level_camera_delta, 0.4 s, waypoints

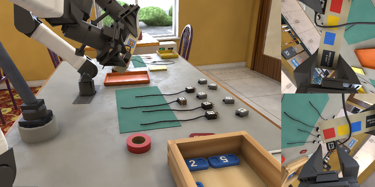R -63 165 691, 80 48 36, 10 -70 71, 42. L -38 124 809, 69 69 -23, -42 64 65, 52. Camera 342, -2 38 92, 100 5 0

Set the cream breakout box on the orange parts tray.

R502491490500497502499 L504527516505515525490
